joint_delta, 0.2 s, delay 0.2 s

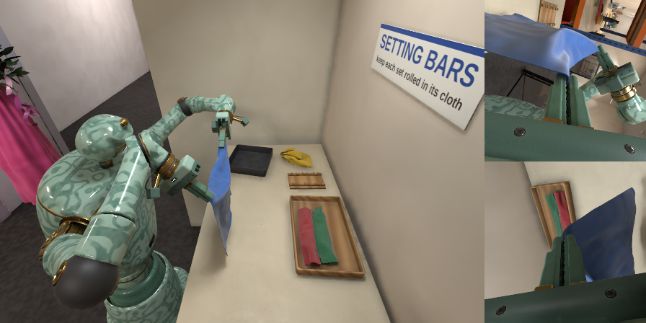R joints 136 37 -76 121 134 -126 39, 468 -128 334, 66 0 -75, -75 1 -66, 2. L joints 137 61 -104 104 -35 67 13, 475 138 334, 0 -93 -38, 0 -38 93, 2. Torso joints 227. Base. Camera 614 -609 786, -7 82 -57, 100 5 -5

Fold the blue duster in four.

R452511491519472517495498 L430524505519525463438501 B500500500
